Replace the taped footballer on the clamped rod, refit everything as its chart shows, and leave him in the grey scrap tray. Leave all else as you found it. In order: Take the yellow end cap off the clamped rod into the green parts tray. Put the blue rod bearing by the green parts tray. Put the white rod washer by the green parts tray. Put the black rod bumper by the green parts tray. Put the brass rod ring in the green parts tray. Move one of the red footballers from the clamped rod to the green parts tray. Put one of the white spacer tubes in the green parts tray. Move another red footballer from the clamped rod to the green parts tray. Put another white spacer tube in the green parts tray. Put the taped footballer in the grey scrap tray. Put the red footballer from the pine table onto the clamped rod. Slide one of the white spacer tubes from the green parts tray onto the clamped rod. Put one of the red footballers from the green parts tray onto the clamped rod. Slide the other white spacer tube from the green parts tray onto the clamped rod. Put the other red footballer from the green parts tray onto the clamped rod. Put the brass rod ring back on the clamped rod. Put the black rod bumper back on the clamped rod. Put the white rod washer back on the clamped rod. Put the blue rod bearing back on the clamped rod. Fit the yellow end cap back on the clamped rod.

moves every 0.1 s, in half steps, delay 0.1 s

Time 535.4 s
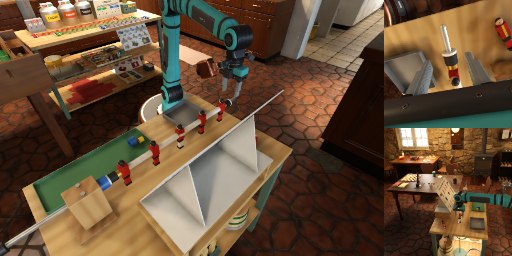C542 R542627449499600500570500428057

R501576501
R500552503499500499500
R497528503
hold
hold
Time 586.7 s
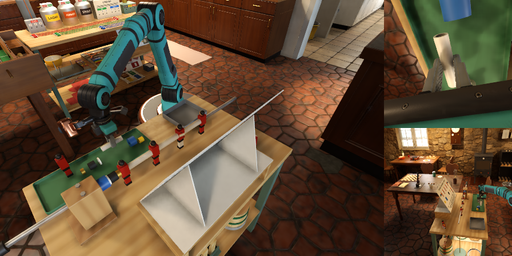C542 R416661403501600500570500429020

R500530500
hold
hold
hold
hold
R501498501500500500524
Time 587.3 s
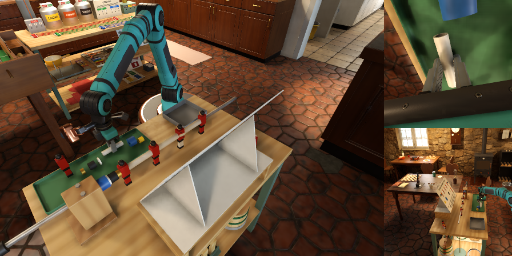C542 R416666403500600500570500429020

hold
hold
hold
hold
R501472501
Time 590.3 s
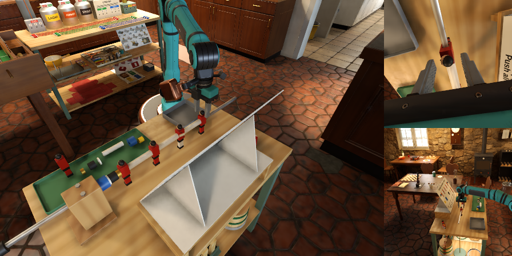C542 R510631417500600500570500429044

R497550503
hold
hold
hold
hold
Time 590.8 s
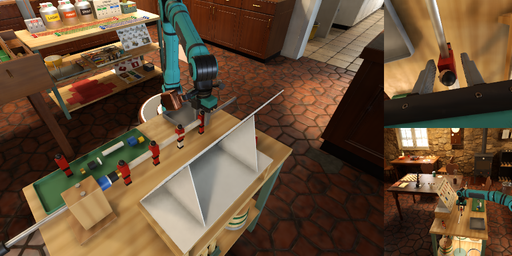C542 R509640417500600500570500429044

R499498501500500500468
hold
hold
hold
R506496508
R529496530
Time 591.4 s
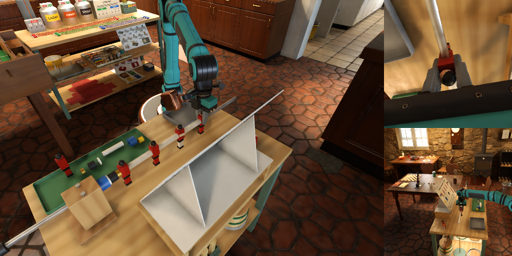C542 R509640417500600500570500429022

R556494558
R582494585
R598494600
R605496607
R608496610
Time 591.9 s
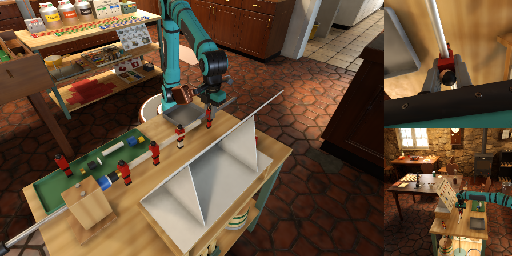C542 R521640428500600500570500429021

R610496611
R610496611
R610496611
R607496611
R600496610
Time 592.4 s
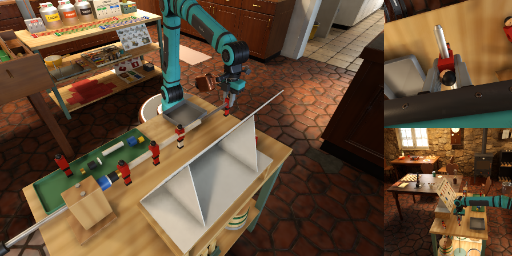C542 R542640449499600499570500429021

R578492607
R534484598
R480476586
R425470562
R391472529
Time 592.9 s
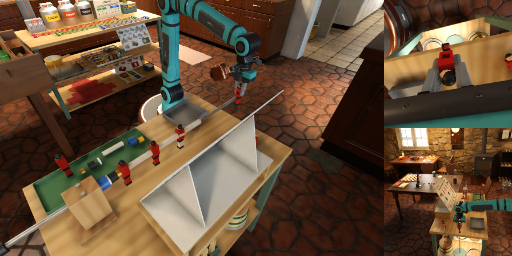C542 R555638469500600499570500429021

R374482485
R370492449
R372498423
R373502411
R375502405
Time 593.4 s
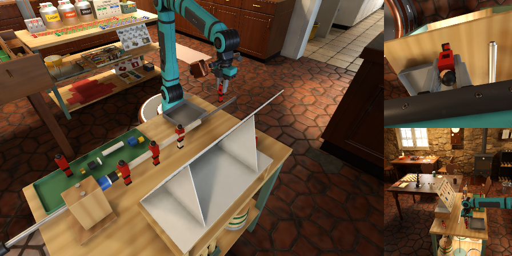C542 R533635467501600500570500429021

R374502403
R374502403
R374504403
R374504403
R375502402
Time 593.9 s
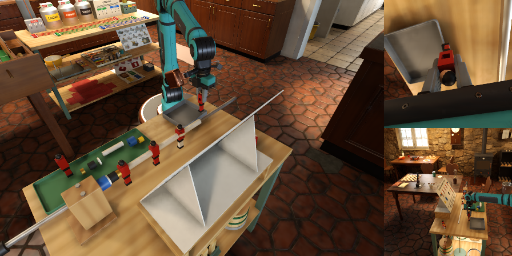C542 R508636448501600501570500429021

R374504403
R375502402
R374504403
R375502402
R375504405
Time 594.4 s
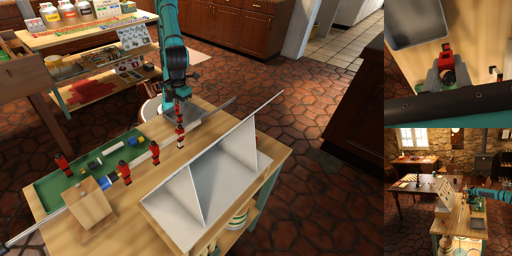C542 R484637429501600500570500429021

R375504405
R375504405
R375504402
R375504402
R375504402
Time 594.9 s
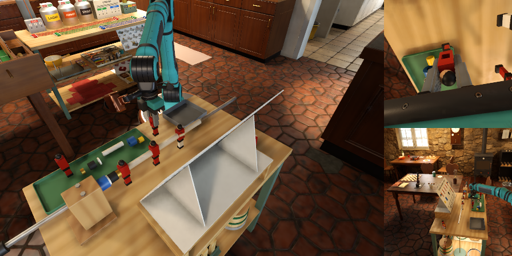C542 R459638410501600500570500429021

R375504405
R375504405
R377504406
R378504405
R378504405
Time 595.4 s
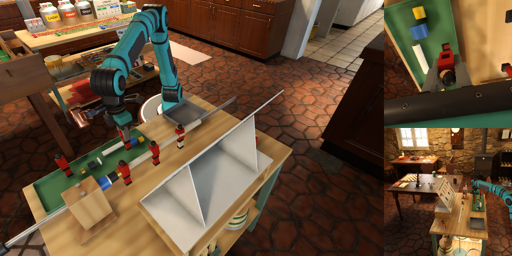C542 R434639391501600500570500429021

R378504405
R378504405
R380504409
R388508414
R401518424
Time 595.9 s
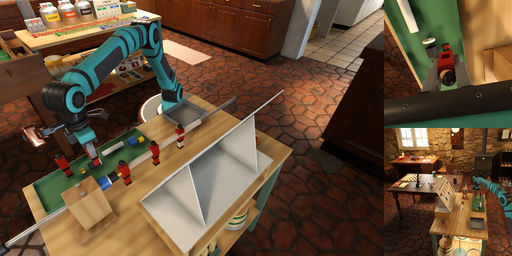C542 R410640372500600500570500429021

R423534442
R448548459
R471550478
R486542489
R496526496
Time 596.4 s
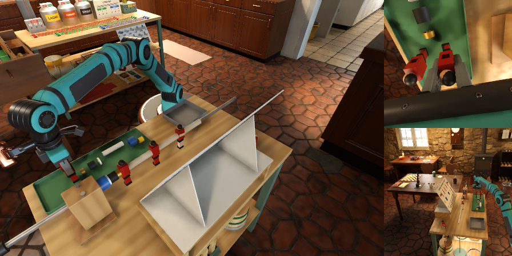C542 R395648360500600500570500429021

hold
R501502501
hold
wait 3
R506496503
hold
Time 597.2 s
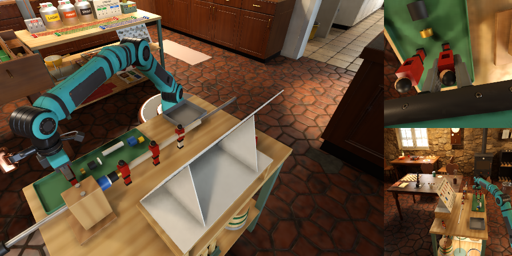C542 R394651359500600500570500429021

hold
hold
hold
R501496501500500500522
hold
hold
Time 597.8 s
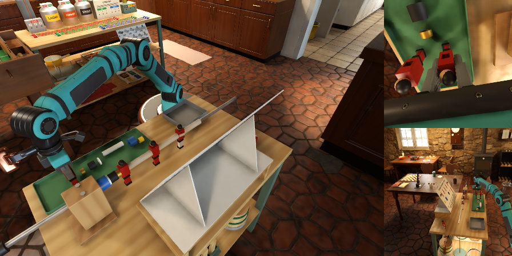C542 R394651359500600500570500429034

hold
R503486503
R503456503
R504418504
R510384507
R526372513
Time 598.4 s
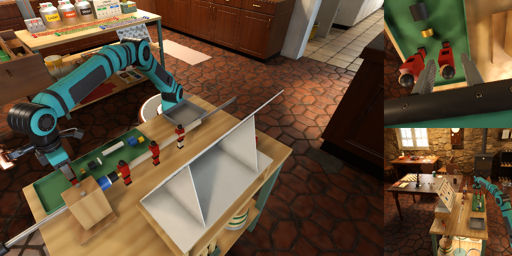C542 R394646359500600500570500429043

R556386525
R588412541
R616442554
R633464562
R639478565
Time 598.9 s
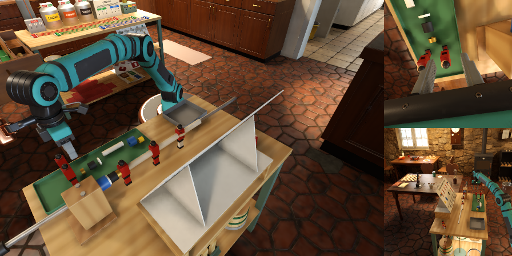C542 R406626364500600500570500429043

R642484565
R642486568
R642486568
R642486568
R644486566
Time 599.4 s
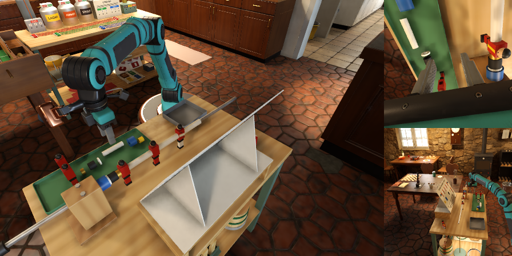C542 R433623377500600500570500429043

R644486566
R644486566
R641484566
R641484566
R641486566
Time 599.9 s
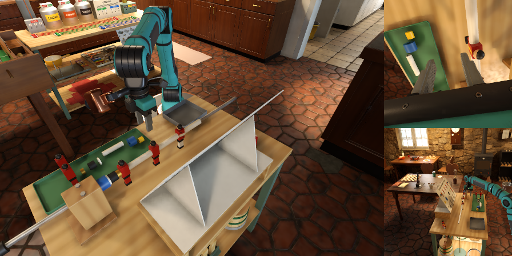C542 R462621390500600500570500429043

R641486566
R638490567
R626502561
R602530549
R572560535
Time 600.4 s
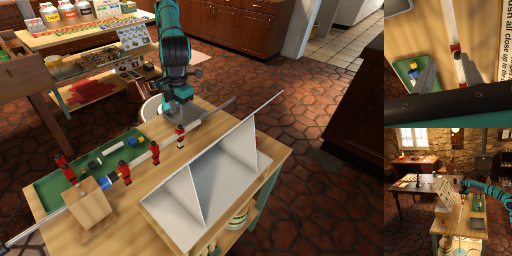C542 R490619402500600500570500429043

R539586520
R517592511
R506582505
R500562503
hold
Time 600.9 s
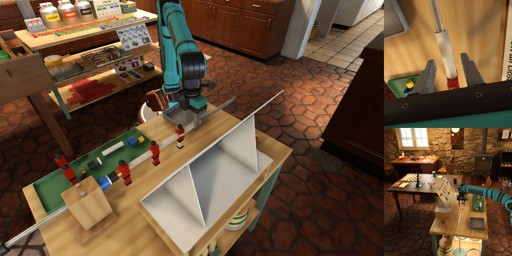C542 R499634406500600500570500429043

R497514503
hold
hold
R499498501
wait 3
R496498502
hold
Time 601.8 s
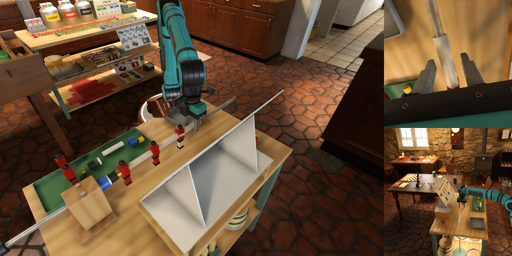C542 R499639406500600500570500429043

hold
hold
R499498501500500500469
hold
hold
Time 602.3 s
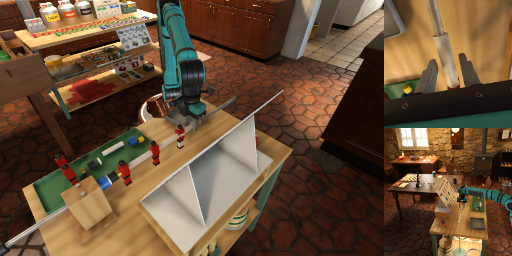C542 R499639406500600500570500429027

hold
R500496503
R516496521
R541496544500500500490
R569496573
R591496593
